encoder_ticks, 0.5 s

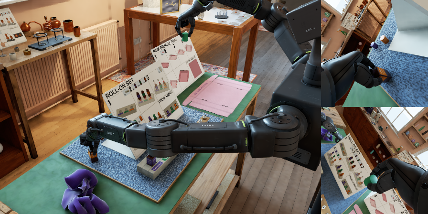R joints 126 34 -99 74 108 -73 12, 595 -140 1303, 0 -1 -100, 87 50 0, 18, tips 12 23 105, 20 54 105, 5 54 105, -9 36 47, -18 35 42. L joints 83 35 -105 44 101 -35 -15, 715 329 925, 5 13 -99, -94 34 0, 13, tips 13 -20 104, 12 -55 105, 5 -36 58, -8 -34 52, -17 -33 47. Torso joints 762. Base. Camera -43 885 1678, 51 -68 -52, -80 -60 0
3477,2437,922,2889,3275,1221,2181,18,12,23,105,20,54,105,5,54,105,-9,36,47,-18,35,42,2996,2445,853,2549,3197,1650,1878,13,13,-20,104,12,-55,105,5,-36,58,-8,-34,52,-17,-33,47,762,0,0,2048

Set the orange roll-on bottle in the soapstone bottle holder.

3479,2439,922,2892,3274,1221,2184,3,15,37,101,19,46,102,6,49,103,-9,36,47,-18,35,42,3103,2569,852,2771,3149,1579,1913,0,13,-27,103,13,-47,103,5,-37,54,-9,-34,49,-17,-34,45,762,0,0,2048
